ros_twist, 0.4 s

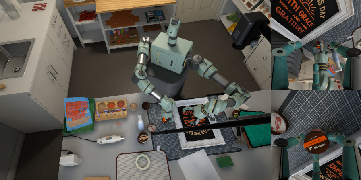R 431 183 45, 1 0 -100, -83 56 0, 64, tips 0 -40 145, 36 20 145, -34 21 145. L 398 341 220, 0 -37 -93, 87 47 -18, 88, tips 0 52 147, 45 -26 146, -45 -26 146. Base. Camera 945 308 1280, -43 -33 -84, -52 85 -7

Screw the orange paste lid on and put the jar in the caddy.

right_twist: {linear: {x: 0.002, y: 0.001, z: -0.010}, angular: {x: 0.00, y: -0.01, z: -1.97}}
right_gripper: {position: 0.050}
right_thumb: {thumb_x: 0.000, thumb_y: 0.000, thumb_z: 0.000}
right_index: {index_x: 0.000, index_y: 0.002, index_z: 0.004}
right_middle: {middle_x: -0.004, middle_y: -0.003, middle_z: 0.003}
left_twist: {linear: {x: 0.001, y: 0.000, z: 0.000}, angular: {x: 0.00, y: 0.00, z: 0.00}}
left_gripper: {position: 0.088}
left_thumb: {thumb_x: 0.000, thumb_y: 0.000, thumb_z: 0.000}
left_index: {index_x: 0.000, index_y: 0.000, index_z: 0.000}
left_middle: {middle_x: 0.000, middle_y: 0.000, middle_z: 0.000}
cmd_vel: {linear: {x: 0.000, y: 0.000}, angular: {z: 0.000}}
